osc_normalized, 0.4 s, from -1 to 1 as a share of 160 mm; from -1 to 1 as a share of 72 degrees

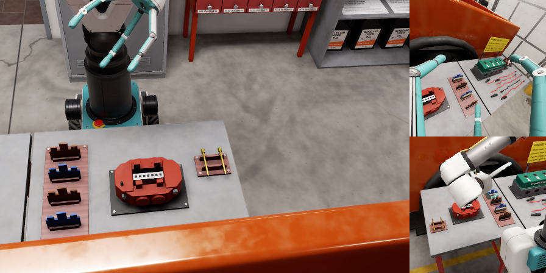R 449 8 367, 66 -65 -38, -73 -68 -10, 159, tips 0 -86 200, 75 43 200, -75 43 200. Camera 1238 41 1027, -62 18 -77, 16 98 10

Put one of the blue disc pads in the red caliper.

[0.111, -0.164, -0.287, 0.110, 0.054, -0.077, -0.45, 0.000, 0.097, 0.001, -0.078, -0.042, 0.001, 0.078, -0.042, 0.001]
